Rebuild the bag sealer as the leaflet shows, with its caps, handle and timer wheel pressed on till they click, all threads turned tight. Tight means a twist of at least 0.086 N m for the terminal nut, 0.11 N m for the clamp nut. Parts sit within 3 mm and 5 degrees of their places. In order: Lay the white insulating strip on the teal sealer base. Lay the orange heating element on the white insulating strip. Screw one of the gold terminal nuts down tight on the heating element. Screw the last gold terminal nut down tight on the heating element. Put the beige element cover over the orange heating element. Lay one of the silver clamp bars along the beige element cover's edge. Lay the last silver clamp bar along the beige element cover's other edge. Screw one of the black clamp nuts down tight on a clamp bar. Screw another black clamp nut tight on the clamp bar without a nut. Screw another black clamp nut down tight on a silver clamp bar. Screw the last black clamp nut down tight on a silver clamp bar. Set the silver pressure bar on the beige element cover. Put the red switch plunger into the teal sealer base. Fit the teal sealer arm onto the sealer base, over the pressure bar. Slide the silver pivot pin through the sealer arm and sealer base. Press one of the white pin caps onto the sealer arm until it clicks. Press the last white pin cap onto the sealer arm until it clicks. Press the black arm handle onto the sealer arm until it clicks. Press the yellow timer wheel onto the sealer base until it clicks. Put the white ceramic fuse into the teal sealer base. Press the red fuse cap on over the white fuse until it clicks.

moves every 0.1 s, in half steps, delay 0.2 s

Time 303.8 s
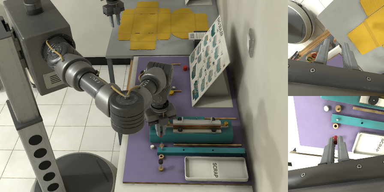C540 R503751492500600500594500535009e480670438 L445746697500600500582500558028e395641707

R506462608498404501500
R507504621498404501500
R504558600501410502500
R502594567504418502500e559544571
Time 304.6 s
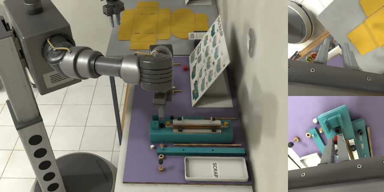C540 R505755520499600499514501599009e502659467 L445747697500600500582500558028e395641707

hold
hold
hold
hold
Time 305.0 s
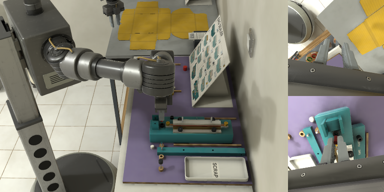C540 R505759521500600500505500600009e503663467 L445746697500600500582500558028e395641707

R502510499
R502520499499500498500
R500522500
R500518500
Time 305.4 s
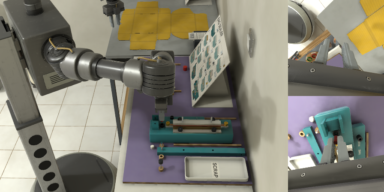C540 R505760521500600500505500600009e503663467 L445746697500600500582500558028e395641707

Re500516497
hold
R499500498
hold
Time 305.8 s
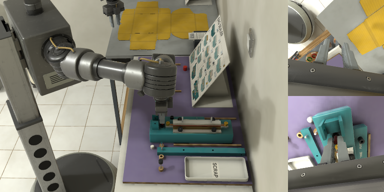C540 R505764521500600499505501600009e504666468 L445746697500600500582500558028e395641707

hold
R500502500
R500504500
R500508500
R500508500
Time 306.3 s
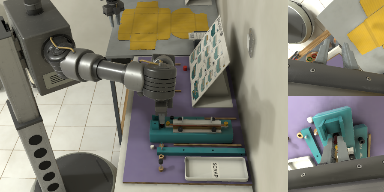C540 R505764521500600500505500600009e504667467 L445746697500600500582500558028e395641707

hold
R500502500
hold
hold
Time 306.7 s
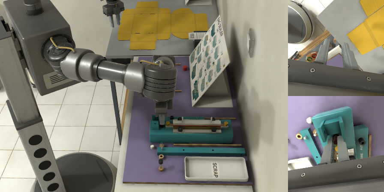C540 R505765521500600500505500600009e504668468 L445746697500600500582500558028e395641707

hold
R500504500
R500508500
R500510500
R500510500
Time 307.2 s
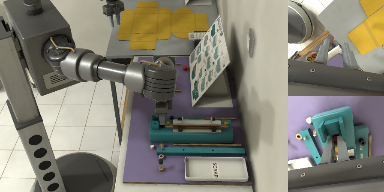C540 R505766521500600500505500600009e504668468 L445746697500600500582500558028e395641707

hold
R500502500500500500510
hold
hold
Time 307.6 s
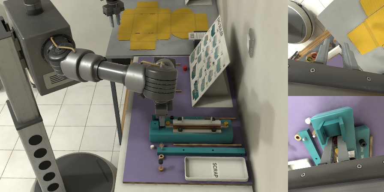C540 R505768521500600500505500600009e504669468 L445746697500600500582500558028e395641707

hold
R500498500
R500484500
R502466499500506500523
R511450485500532500500
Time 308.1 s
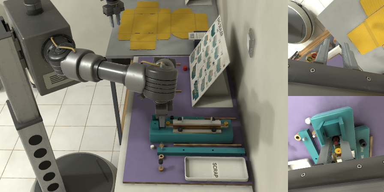C540 R505768521500600499505501600019e504669468 L445746697500600500582500558028e395642707

R522444470500564500500e476472463
R531454460500588500500e473478463
R536468456500600500500e474490464
R537484457500606500500e477500467
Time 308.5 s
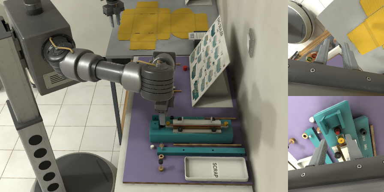C540 R507759518500600500527500596042e501665463 L445746697500600500582500558028e395641707

R540492460500610500500
R541506465498608501500
R543514468500608500500
R545526472499606498500
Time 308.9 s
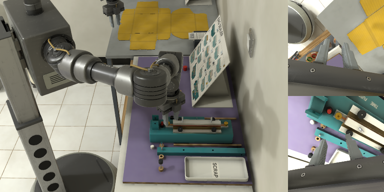C540 R515754509500600500585500552042e496664456 L445746697500600500582500558028e395642707

R544534475499606498500e507512508
R544538478500608500500
R545540479500608500500
R544540478500608500500
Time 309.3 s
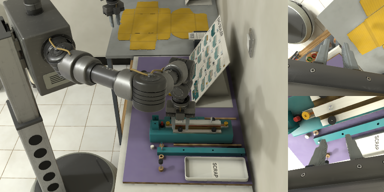C540 R524759503500600500598500478042e496667456 L445746697500600500582500558028e395641707

R547540478499608498500
R546540476499606498500e512518514
R543538479500600497500e510518518
R532528482500580497500e506514510
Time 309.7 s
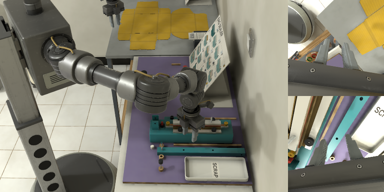C540 R534767499499600500554500416042e498672458 L445746697500600500582500558028e395641707

R523518490499556498500
R512508495500528500500
hold
hold
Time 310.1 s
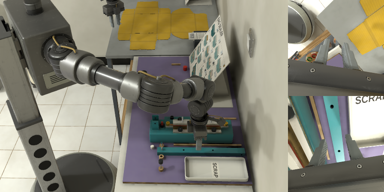C540 R541774495500600500499500400042e500675461 L445746697500600500582500558028e395641707

hold
R499516498
R500534500500502500500
R499544498
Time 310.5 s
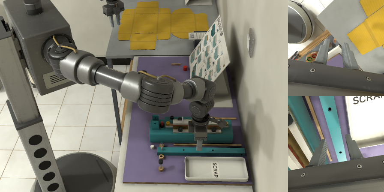C540 R541774495499600500495500400042e500675461 L445746697500600500582500558028e395641707

R500544500
R500536500500500497500
R498524501
hold
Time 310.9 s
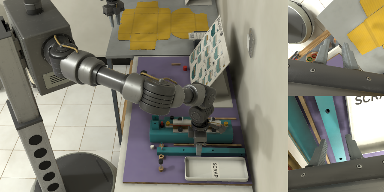C540 R541782495499600500494500400042e501679463 L445746697500600500582500558028e395641707

R499502498
R500500500
R500500500500500500460
R500500500500500500460
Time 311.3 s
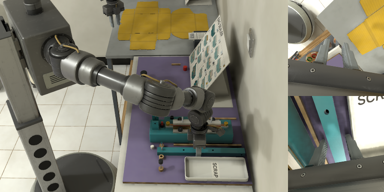C540 R541785495501600500494500400042e502680463 L445746697500600500582500558028e395641707

R500500500500500500460
R500500500500500500461
hold
hold
hold
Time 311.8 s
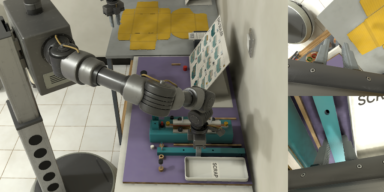C540 R541785495501600500494500400028e502680463 L445746697500600500582500558028e395641707

hold
R500482500
R500462500500498500500
R500434500500490500500
R500408503500478500500e488452484
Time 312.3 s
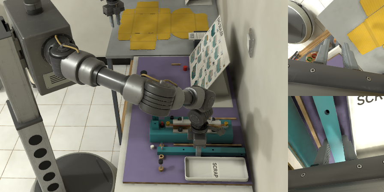C540 R541783495500600500494500400028e501680463 L445746697500600500582500558028e395641707

R500392506500454500500
R498390507500434500500
R499408508498424501500
R501428510498422501500
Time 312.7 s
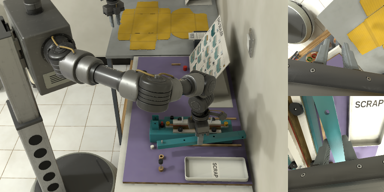C540 R541765495501600500518500402028e499672459 L445746697500600500582500558028e395641707

R500452516498418501500
R500472516500418500500e504478510
R499484517500420500500e505482512
R499488517500422500500e506486513
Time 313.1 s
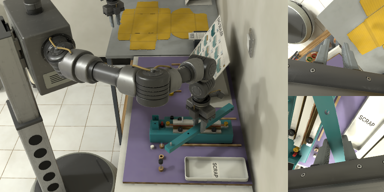C540 R541752498500600500568500427028e498665459 L445746697500600500582500558028e395641707

R500492518500422500500e507486515
R500496518500420500500
R500498518500420500500
R500498518502420499500
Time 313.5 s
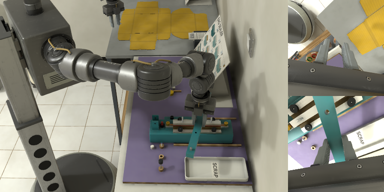C540 R541750501500600500597500476028e499662461 L445746697500600500582500558028e395641707

R500498518502420499500
R499496517500422500500
R500496518500420500500e507484518
R500498518500418500500
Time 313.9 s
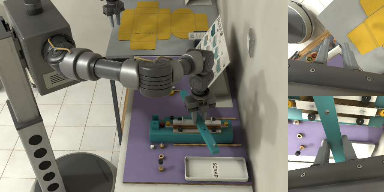C540 R541750505500600500594500533028e501661464 L445746697500600500582500558028e395641707

R500500518499420498500
R499502517500420500500
R499506514500420500500
R499508511500422500500
